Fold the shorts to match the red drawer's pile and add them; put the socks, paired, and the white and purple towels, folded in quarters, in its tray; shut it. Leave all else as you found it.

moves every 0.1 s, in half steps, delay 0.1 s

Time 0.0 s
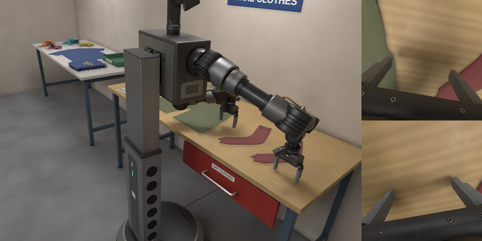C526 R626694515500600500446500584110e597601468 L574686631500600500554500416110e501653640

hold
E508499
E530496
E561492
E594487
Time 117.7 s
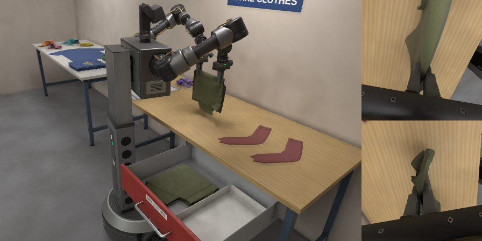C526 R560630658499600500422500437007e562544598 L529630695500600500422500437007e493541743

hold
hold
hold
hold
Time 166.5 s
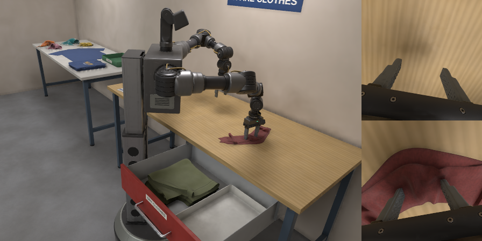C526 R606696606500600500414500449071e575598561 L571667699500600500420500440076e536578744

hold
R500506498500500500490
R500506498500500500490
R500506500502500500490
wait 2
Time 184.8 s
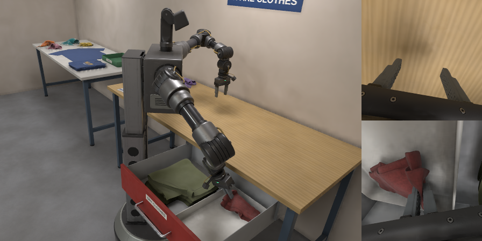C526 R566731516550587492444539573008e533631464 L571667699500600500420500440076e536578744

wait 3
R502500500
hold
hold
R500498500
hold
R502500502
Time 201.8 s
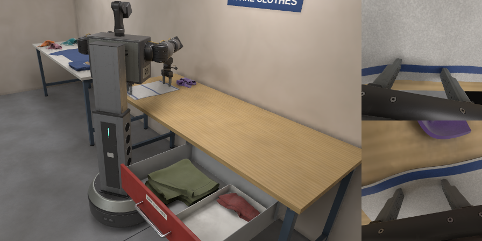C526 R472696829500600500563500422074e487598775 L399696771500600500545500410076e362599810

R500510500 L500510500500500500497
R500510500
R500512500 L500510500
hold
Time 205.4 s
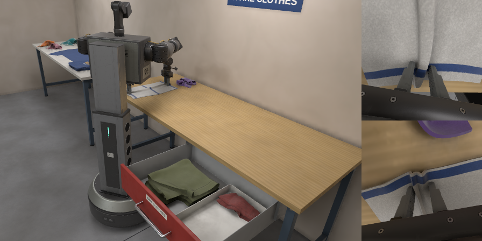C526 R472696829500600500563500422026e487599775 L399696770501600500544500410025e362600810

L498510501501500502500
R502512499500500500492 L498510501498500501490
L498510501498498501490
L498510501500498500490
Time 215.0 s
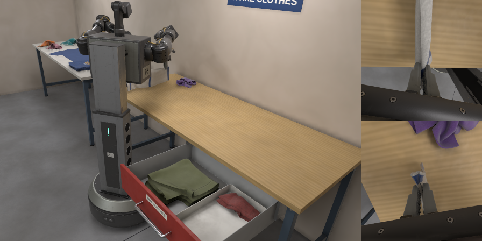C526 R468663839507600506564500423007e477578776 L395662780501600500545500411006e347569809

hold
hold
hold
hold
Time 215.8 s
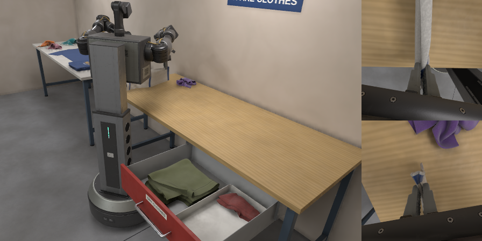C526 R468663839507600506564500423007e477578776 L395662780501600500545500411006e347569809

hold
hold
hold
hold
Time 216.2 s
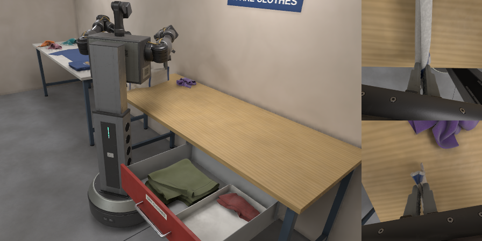C526 R468663839507600506564500423007e477578776 L395662780501600500545500411006e347569809

hold
hold
hold
hold
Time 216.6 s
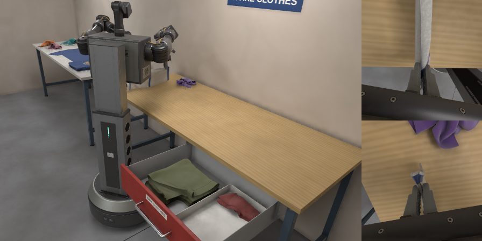C526 R468663839507600506564500423007e477578776 L395662780501600500545500411006e347569809

hold
hold
hold
hold
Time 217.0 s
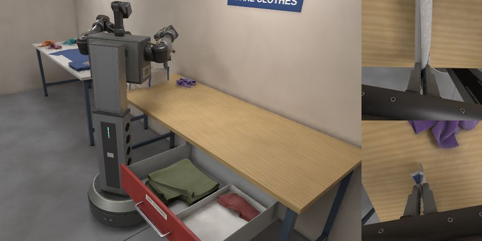C526 R468663839507600506564500423007e477578776 L395662780501600500545500411006e347569809

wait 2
R504514501501502502500 L501516498501502502500
R504526501502502506500 L504530499503504503500
R506532498503500510500 L508534498503504505500
R507530496503500510500 L510530497503504505500
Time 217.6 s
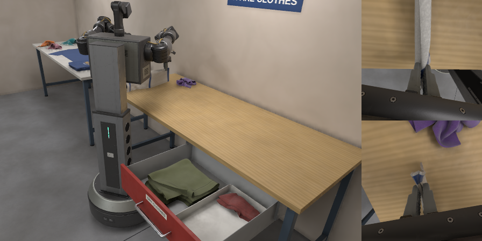C526 R468667839503600507563503423007e481581776 L396667780499600502543502410006e351572809

R513526493502500508500 L511526493503502503500e536508497
R512522491505500505500 L510522491505502503500e540498494
R513518488505500505500 L511518489505500503500e547494490
R515516486505500505500 L514518484505500503500e549496489
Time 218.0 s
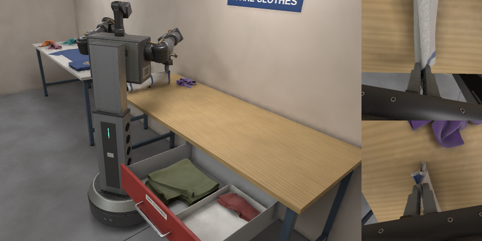C526 R470671837499600509563507423007e487583775 L398671779497600504542505409006e356573808

R519516485505500505500 L518516481503500503500
R520516482507500504500 L520516480503500503500
R518516483507500504500 L518516481503500503500
R518516483507500504500 L516518481505500503500
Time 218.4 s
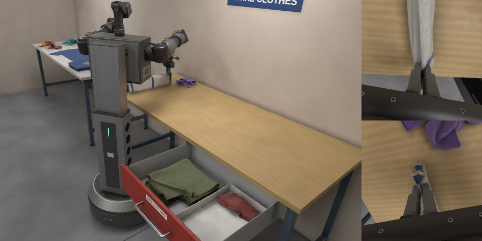C526 R474674834496599512563512423007e497584772 L401674776495600507542508410006e366573806

R517516485505500505500 L516518481505500503500
R519516485505500505500 L516518483503500503500
R519520485505500505500e542506481 L517518485503500503500
R519520485507500504500e539508482 L517518485503500503500
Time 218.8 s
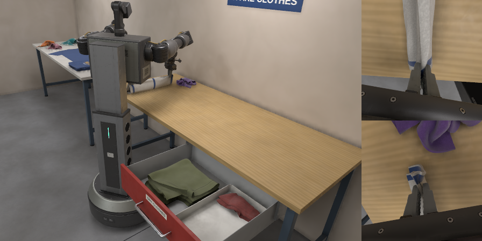C526 R478678830493598516563517424007e506585769 L405678772493599509542511410006e375576804

R517520485507500504500e537512482 L517520485505500503500
R517520485507500504500e540512479 L516520483505500503500
R519520485505500505500 L516522483503502503500
R519522485505500505500 L516522483503500503500
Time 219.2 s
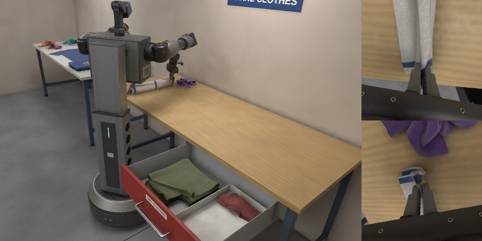C526 R481682827491597520562522425007e513587765 L408682769491599512541515410006e383580801

R517522487505500505500 L517522485503500503500e531540486
R517524485505500505500 L516524483503500503500e519574493
R518524483505502503500 L516526481503500503500e512592497
R516526483505500503500 L516528481e514572492
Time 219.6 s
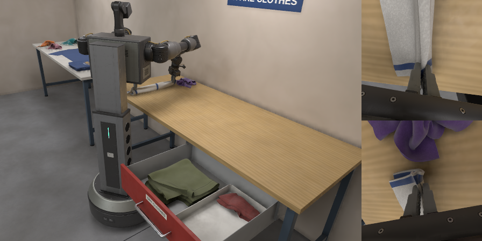C526 R485687824488596523561526425007e520591761 L412687766488598514541518411006e389588799

R518528483505500503500 L518528483502500501500e525546483
R516528483505500503500 L516528483502502501500
R511518489 L511518489502502501500
hold
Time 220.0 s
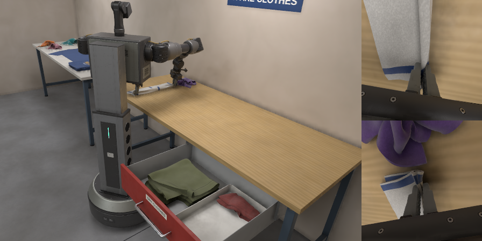C526 R488693821486596526561529426007e525595757 L415692762487598516540519411006e393600796

hold
hold
hold
L499500498
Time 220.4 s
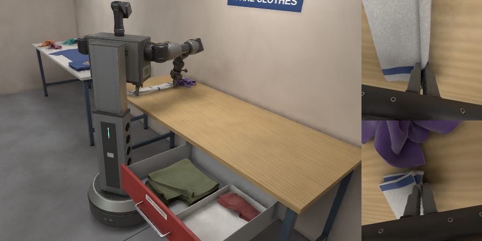C526 R488693820486596526561529426007e526595756 L415693762487598516540520411006e394601795

R502500499501500502505 L499500498500500500503
hold
R500500500500500500506 L500500500500500500512
R499498498 L501500498
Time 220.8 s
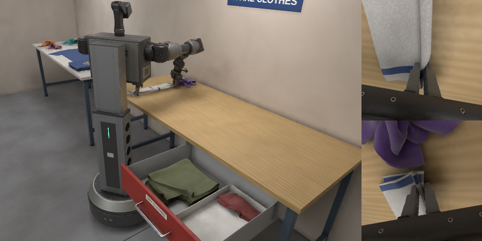C526 R488693820485595526560529426018e526595756 L415693762487598516540520411016e394601795

R501498498500500500509 L501500498500500500509
R503500497 L501500498
R503500495499500498500 L505500495
R508500490497500497500 L510500489498500499500
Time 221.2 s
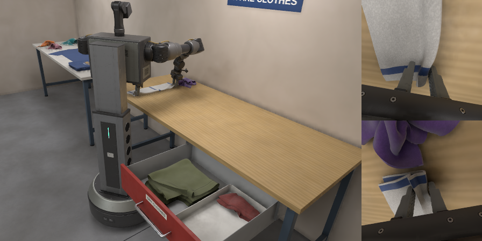C526 R489693820486595526561529426027e526595756 L416693762487598516540520411027e394601795

R513496486495500495503 L514498484495500497500
R518496481492500494500 L519496478495500495500
R517494479492500494500 L519494478495500495504e503508497
R518494481492500494500 L518492481495500495500e501510498
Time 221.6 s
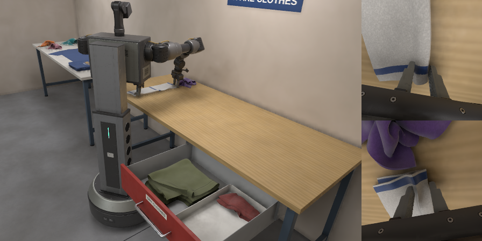C526 R492692817489597522562524425030e527594756 L419692758490599513541516410027e395601794

R514486484491504496505 L511486489495502495508e497492503
R508474483489512499500 L506476498495506495500e492464508
R501460481489518499505 L502462506495508495504e490432511
R497446480489520499500 L500450508493510496500e487410507
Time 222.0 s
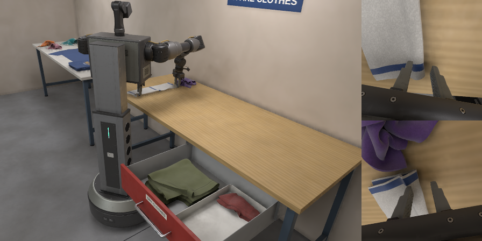C526 R494687813493599515556517419040e527589755 L421687757494599509538511408039e394595795

R495446481488520501504 L498446509493512496505e476416512
R493454481488518501500 L497452511493512496500e469440514
R489468482490520501503 L493462512493510498500
R485480490494526500500 L491472513496506499500
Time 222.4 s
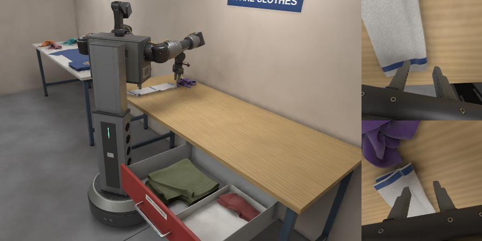C526 R493677809494599509544511411047e526583755 L421677759497600505531505405044e389581798

R484492488494530502503 L487480514498504499503
R484496488496532501500 L483484513e474478511
R484496486498532499503 L477484516498502501500e472472510
R480494487498532499500 L474484517500504500500e470474510
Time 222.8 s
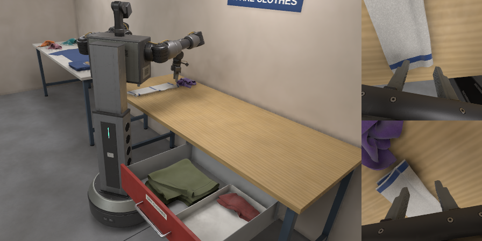C526 R489676806496600507523508403053e526583756 L417673762497600503528504404047e384577800

R478494487498530501503 L472484520499504498504
R477496485496530501500 L468486521
R476496488496532501503 L464486522498502501500
R476496488498532501500e486496510 L461488523498504501500
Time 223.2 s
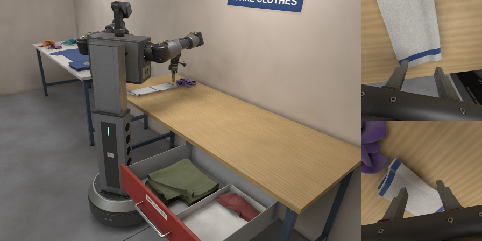C526 R485675804497600506503506400059e525583756 L412671765498600503527503404051e377574802

R474496486498530499503 L457488524500504500504
R471496485498530499500 L451488525500504500500
R469498483496530501503 L447488528
R469496485496532501500e486498510 L446490529498504501500
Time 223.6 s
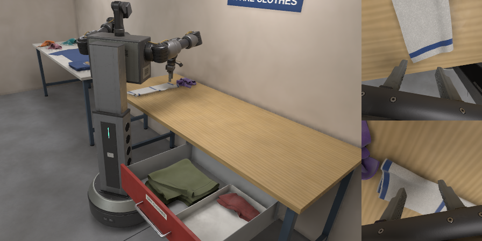C526 R480674801498600505481505402065e522583758 L403668771499600502524502403055e366572806

R467496486498532501503e482492511 L444492529498504501503
R465496486498532501500e477496514 L440492530
R463498485496530501503e477494514 L435492529500502500500
R461498485496530501500e471486516 L432492532499504498500
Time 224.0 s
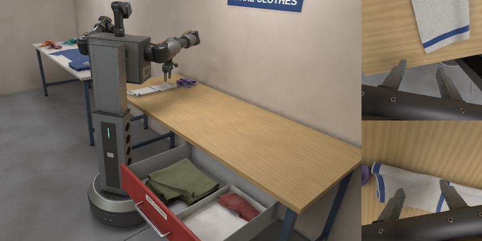C526 R473674798499600504459503409071e519582761 L391666777499600501522502402058e350571809

R459500486498532499503e466486519 L428494533499504498504
R455498487498532499500e468492519 L424494534498504501500
R455498487498532501503 L422496535
R455500487496530501500e469500516 L420498535500504500500
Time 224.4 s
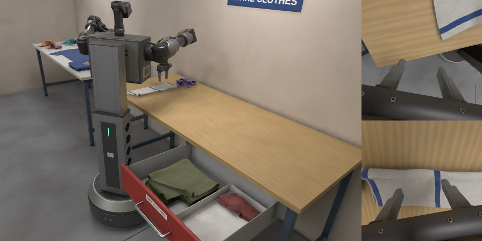C526 R464674795500600502439502421077e512580764 L376665784500600500519500402062e329570809

R453498488498530501503e463496518 L417496538500504500504
R449498489498530501500e461500518 L413498538
R458498490498524501500e469504514 L429500529500502500500
R478500495498512501500e483498507 L464500514
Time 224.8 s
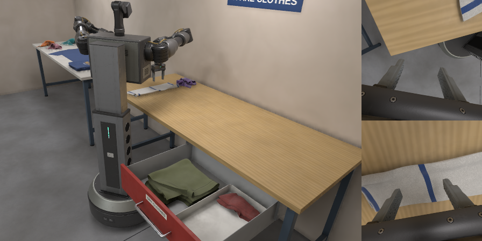C526 R454673793500600500423500436080e505580768 L358665792500600500517500401066e306572803

Re496500501
hold
hold
hold
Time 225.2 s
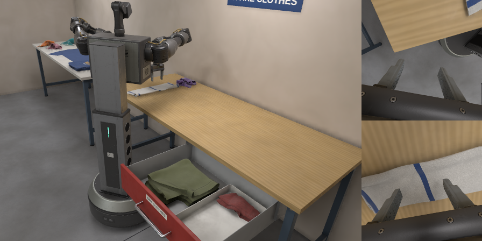C526 R453673793500600500421500438080e503580769 L356665793500600500516500401066e300573801

hold
R496498501 L496502501
hold
R500500500
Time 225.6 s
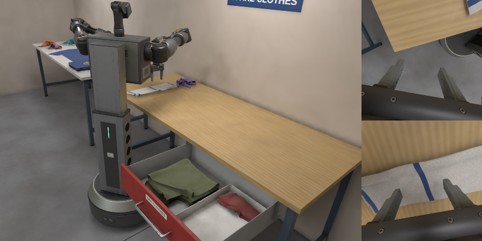C526 R452673793500600500421500438080e503580769 L355665793500600500516500401066e300573801

hold
hold
R485532512
R473566522
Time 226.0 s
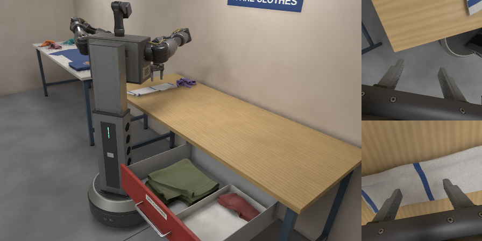C526 R452674793500600500421500438080e503580769 L356665793500600500516500401066e300573801

R469578525 L501500502
R471568524500500500503
R478554518
R486542510
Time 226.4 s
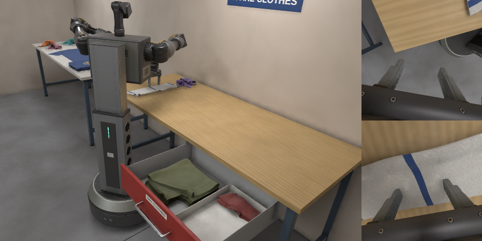C526 R446689798500600499421499438081e495591773 L356665794500600500516500401066e300573801

R495530503
R499522502
R501516502
R500512500e496502501
